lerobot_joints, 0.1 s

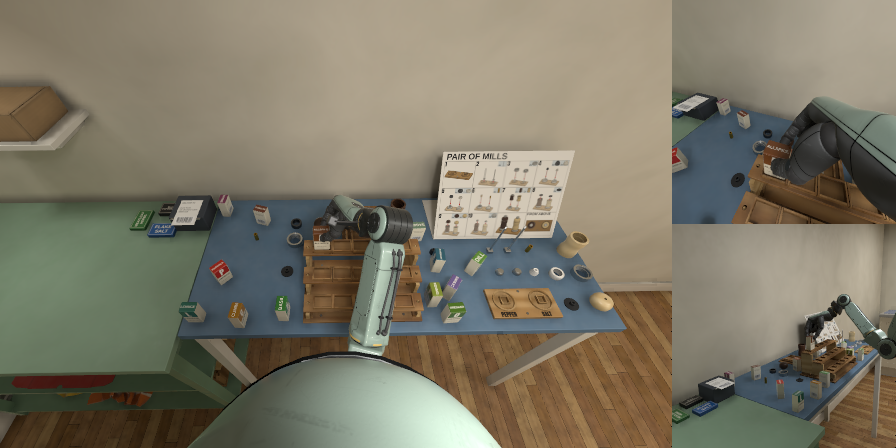R joints 10 13 121 34 -94 10, 598 75 215, 0 51 -86, 100 8 5, 13, tips 20 34 148, 21 77 150, 9 54 76, -14 52 67. Torso joints 722. Base. Head 5 50. Camera 107 6 837, 64 5 -77, 8 -100 0
{"j1.pos": 9.9, "j2.pos": 13.0, "j3.pos": 120.5, "j4.pos": 33.9, "j5.pos": -94.4, "j6.pos": 10.1, "grip.pos": 11, "thumb_x.pos": 19.7, "thumb_y.pos": 33.7, "thumb_z.pos": 148.2, "index_x.pos": 20.6, "index_y.pos": 77.2, "index_z.pos": 149.6, "middle_x.pos": 8.6, "middle_y.pos": 54.2, "middle_z.pos": 75.7, "ring_x.pos": -14.2, "ring_y.pos": 51.9, "ring_z.pos": 67.3, "t1.pos": 721.7, "forward.pos": 0.0, "left.pos": 0.0, "turn_left.pos": 0.0, "pan.pos": 4.6, "tilt.pos": 50.3}

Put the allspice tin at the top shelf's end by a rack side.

{"j1.pos": 9.9, "j2.pos": 12.5, "j3.pos": 120.1, "j4.pos": 33.9, "j5.pos": -93.7, "j6.pos": 9.6, "grip.pos": 0, "thumb_x.pos": 21.6, "thumb_y.pos": 49.1, "thumb_z.pos": 144.2, "index_x.pos": 22.5, "index_y.pos": 63.8, "index_z.pos": 145.8, "middle_x.pos": 8.6, "middle_y.pos": 54.3, "middle_z.pos": 75.7, "ring_x.pos": -14.1, "ring_y.pos": 52.0, "ring_z.pos": 67.3, "t1.pos": 721.7, "forward.pos": 0.0, "left.pos": 0.0, "turn_left.pos": 0.0, "pan.pos": 4.6, "tilt.pos": 50.3}
